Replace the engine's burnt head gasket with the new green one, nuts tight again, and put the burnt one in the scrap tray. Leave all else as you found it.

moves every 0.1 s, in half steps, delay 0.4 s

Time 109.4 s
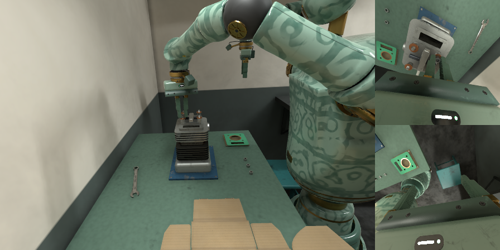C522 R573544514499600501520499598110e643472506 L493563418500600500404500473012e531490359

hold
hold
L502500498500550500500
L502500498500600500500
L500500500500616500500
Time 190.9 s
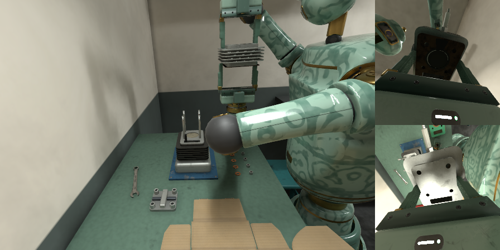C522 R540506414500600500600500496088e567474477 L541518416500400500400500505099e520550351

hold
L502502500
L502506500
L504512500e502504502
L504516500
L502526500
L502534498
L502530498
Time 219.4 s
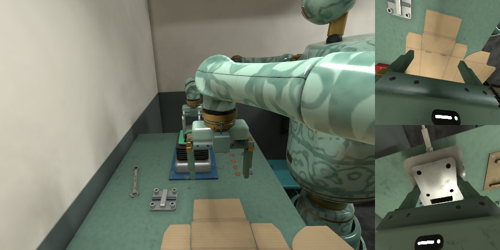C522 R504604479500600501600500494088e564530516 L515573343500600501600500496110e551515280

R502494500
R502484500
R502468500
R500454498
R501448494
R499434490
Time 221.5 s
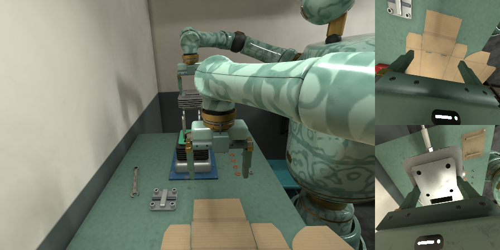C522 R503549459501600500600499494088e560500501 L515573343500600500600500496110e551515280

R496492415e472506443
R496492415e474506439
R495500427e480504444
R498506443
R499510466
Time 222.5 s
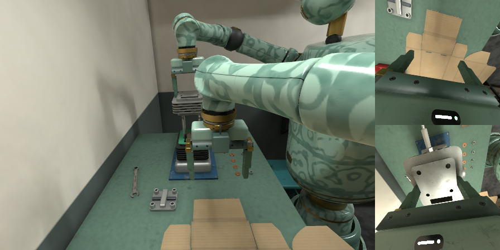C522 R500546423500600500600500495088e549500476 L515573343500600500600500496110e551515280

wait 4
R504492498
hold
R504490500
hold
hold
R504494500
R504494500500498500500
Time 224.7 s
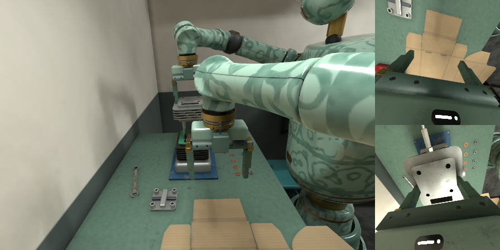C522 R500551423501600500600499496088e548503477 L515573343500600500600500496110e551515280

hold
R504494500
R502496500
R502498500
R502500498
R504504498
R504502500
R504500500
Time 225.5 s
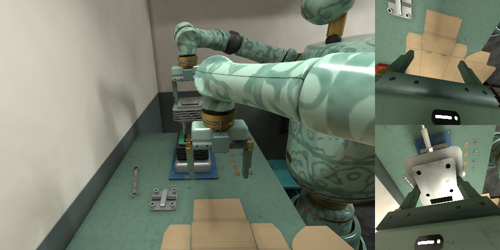C522 R500552423500600500600500496088e548503478 L515573343500600500600500496110e551515280

hold
hold
R502490500
hold
hold
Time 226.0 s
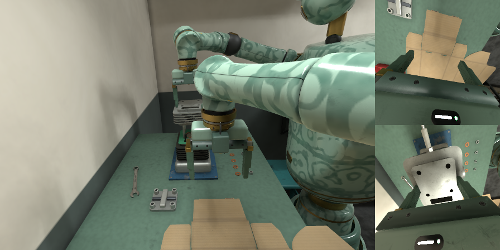C522 R500555423500600500600500496088e547504478 L515573343500600500600500496110e551515280

R502504500
R504518500
R504530500
R504538500
R502542500
R502542500
R504534500
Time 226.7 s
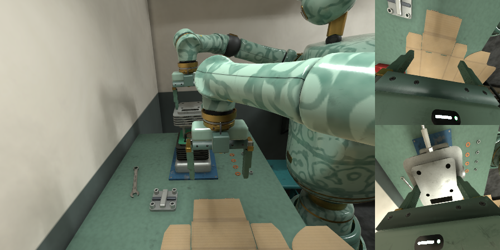C522 R500557423500600500600500496088e547506479 L515573343500600500600500496110e551515280

R504524500
R502512500
R502504500
R502504500
hold
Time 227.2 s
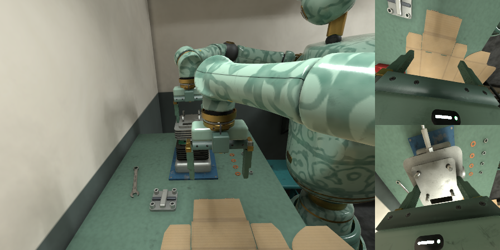C522 R500571423500600500600500496088e545514480 L515573343500600500600500496110e551515280

hold
hold
R502512500500500498516
hold
hold
hold
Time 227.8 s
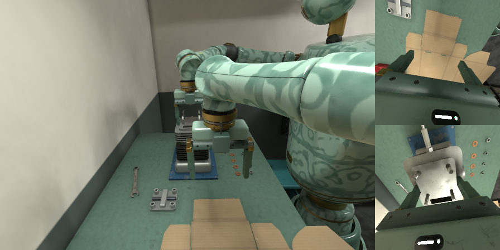C522 R500572423499600500600501496088e545515481 L515573343500600500600500496110e551515280

hold
hold
hold
hold
hold
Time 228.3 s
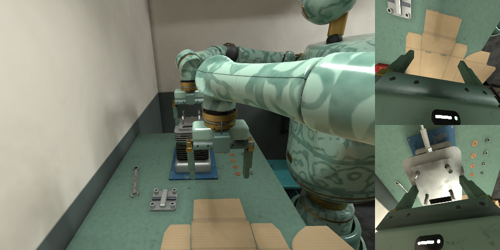C522 R500572423499600500600501496103e545515480 L515573343500600500600500496110e551515280

hold
R502508500 L496502504
R502502500 L487508511
R502488500 L472520521500500500495
R502472500 L454532534
R502460500 L441542542500500500497
R502454500 L435548548
R505452507 L433550550500500500496
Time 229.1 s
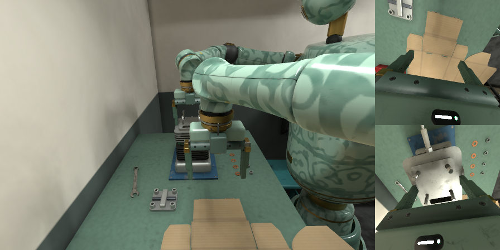C522 R500571423500600500600500496104e545514480 L511576345500600500600500496105e547514282

R514456520 L433550550
R526466539 L431550549
R542480561 L431550551
R551494575 L437548548
R556502582 L446544541
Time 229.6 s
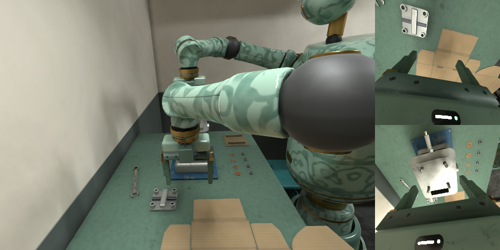C522 R501559425500600500600500496104e547507481 L493589357501600500600499496098e532518299

R558510584 L459536530
R558518582 L478524516
R558524582 L491512507
R558526582 L498504502
R556526584
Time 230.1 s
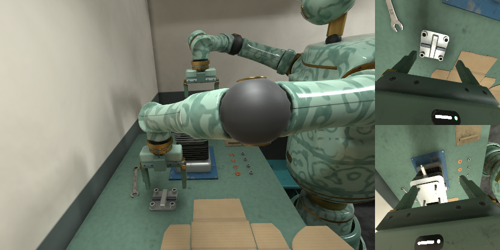C522 R513558443500600499600500496104e556505498 L478601368501600500600499496098e523524314

R556526584
R558526582
R556526582
R552526578502502500500
R547528569
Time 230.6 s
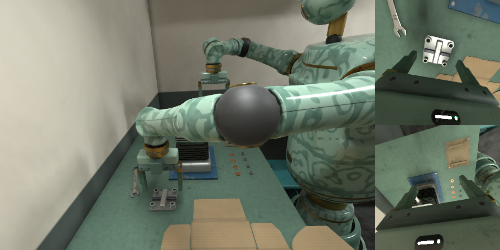C522 R529565469500600499600500496104e577511524 L476604369500600500600500496098e521527317

R537524552
R521518530
R509512513
hold
R502500500
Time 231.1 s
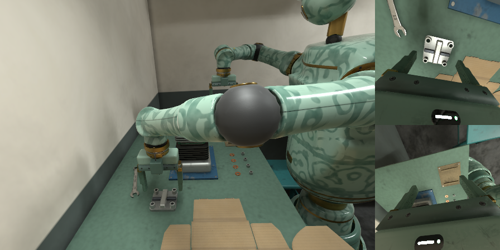C522 R542572488500600500600500495104e598518535 L476603369500600500600500496098e521527317

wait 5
R498500500
hold
hold
hold
L500506500
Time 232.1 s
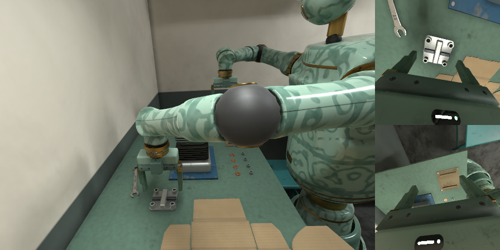C522 R544574490500600500600500495104e600519535 L476603369500600500600500496098e521527317

L500514500
L500522500
L502528500
L502530500
L500528500
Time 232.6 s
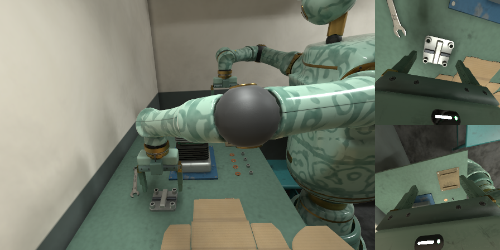C522 R543574490500600500600500495104e599519535 L476605369500600500600500496098e521527317

L500526500
L500522500
L502516500
L502510500
hold
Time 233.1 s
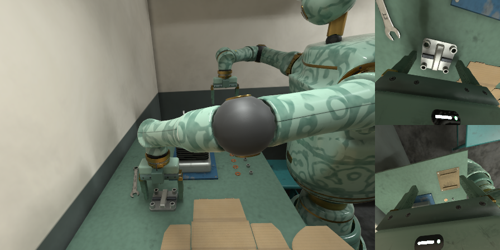C522 R543574490500600500600500495104e599519535 L476612369500600500600500496098e521532319

hold
hold
L500498498500500500460
L500498498500500500460
L500500500500500502460
L500500500500500502490
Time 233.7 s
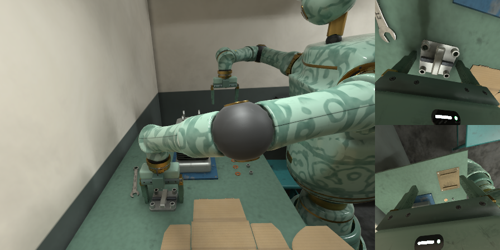C522 R543574490500600500600500495104e599519535 L476616369500600500600500496098e520534319

L500500500500500500490
L500500500500500500490
L500496500
L502490500
L502478500
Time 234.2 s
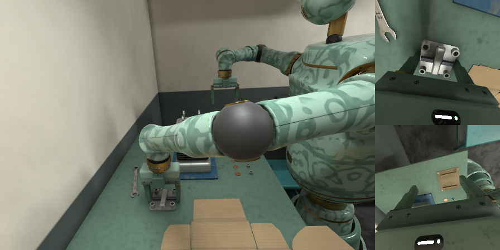C522 R543574490500600500600500495104e599519535 L476616369500600500600500496079e521534319

L502464500
L502450504
L505440511
L510428519
L515418528
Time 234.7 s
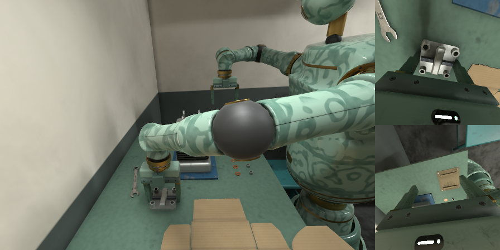C522 R543574490500600500600500495104e599519535 L476614369500600500600500496079e521533319

L518412536
L522410542
L523410547
L523410547
L523412549
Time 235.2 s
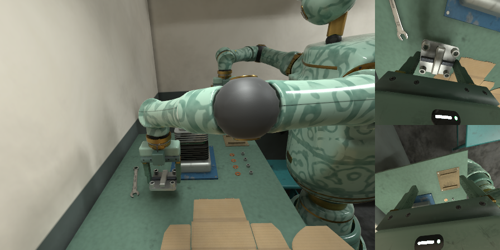C522 R543574490500600500600500495104e599519535 L478594375499600500600501496079e521520319

L525416551
L528424557
L532436565
L535452574
L538468580
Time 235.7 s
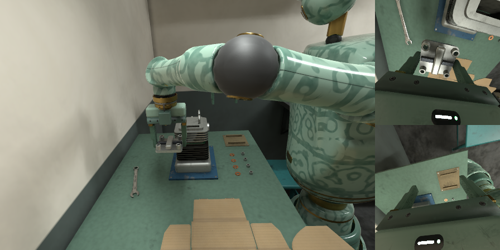C522 R543574490500600500600500495104e599519535 L483572386500600500600500496079e522510325

L540482582
L542492585
L539502576
L530510559
L518516538
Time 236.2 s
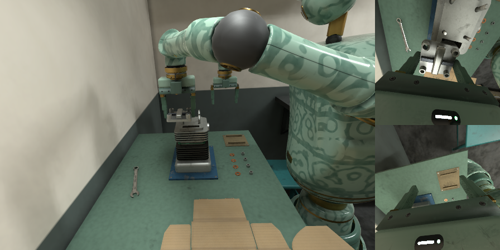C522 R543574490500600500600500495104e599519535 L493556408500600500600500496079e523501344

L508514517
L504508504
hold
L502498498
hold
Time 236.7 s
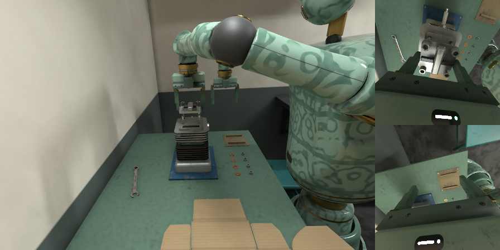C522 R543574490500600500600500495104e599519535 L500558424500600500600500496079e524502356

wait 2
L500498498
L500500498
L502504498
L502508498500502500500
L500510498
L500508500
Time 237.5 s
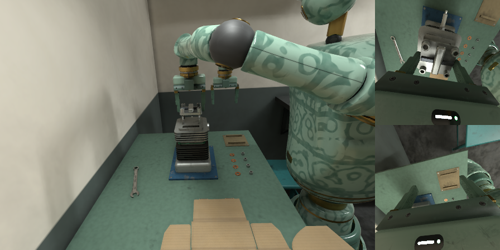C522 R543574490500600500600500495104e599519535 L500560424500600500600500496079e524503356

hold
hold
L502498498
hold
hold
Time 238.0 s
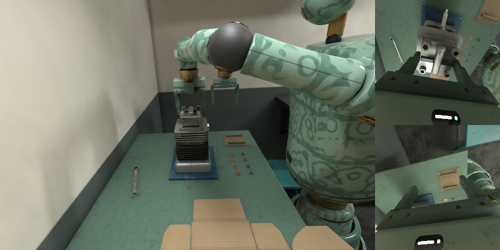C522 R543574490500600500600500495104e599519535 L500563424500600500600500495079e523505356

hold
L502498500
L502500500
L502504500
L502506500
L500508500
L500508498
L502506498
hold
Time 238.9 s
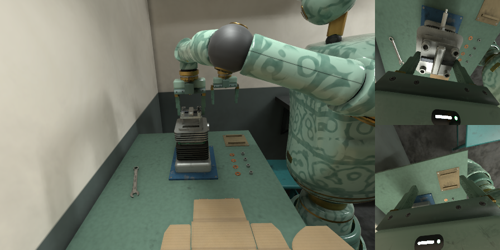C522 R543574490500600500600500495104e599519535 L501564425500600500600500495079e523506356

hold
hold
hold
hold
L502502500
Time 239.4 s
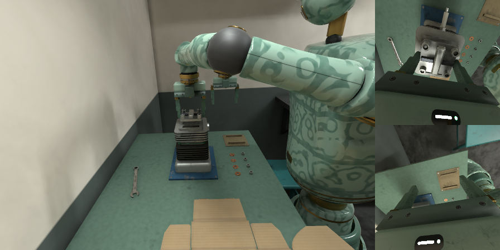C522 R543574490500600500600500495104e599519535 L500566424500600500600500495079e522507356

L502508500
L500512498
L500516498
L502516500
L502506500
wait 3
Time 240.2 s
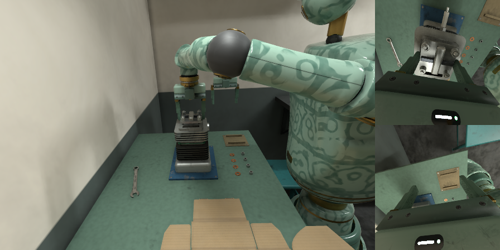C522 R543574490500600500600500495104e599519535 L500569424500600500600500495080e522508356

L502502500502500500518
hold
hold
hold
hold
L500500498
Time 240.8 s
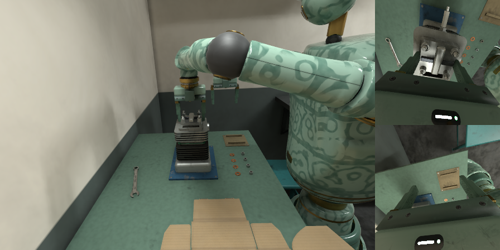C522 R543574490500600500600500495104e599519535 L501570425500600500600500495094e522509356

L500496498
L500488500
L500478500
L502466500
L502458498
L504456496
